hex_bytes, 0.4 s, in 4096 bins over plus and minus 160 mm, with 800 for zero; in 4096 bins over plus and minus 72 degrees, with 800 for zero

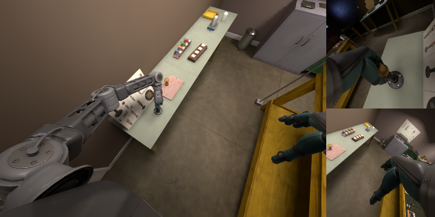R 300 280 49, 0 100 0, 57 0 82, 96, tips 15 -12 123, 21 106 124, 4 106 125, -13 107 122. L -43 764 393, 2 100 -1, -15 2 99, 38, tips 17 -20 124, 24 -73 125, 6 -73 125, -10 -43 56. Base. Camera 1746, 0 91 43, 100 0 0

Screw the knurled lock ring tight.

80080080080080080000080080080080080080080080080080080080080B8037FC7FC8077DAC207FD86C81C8067B780C8017C3814800800800800800800
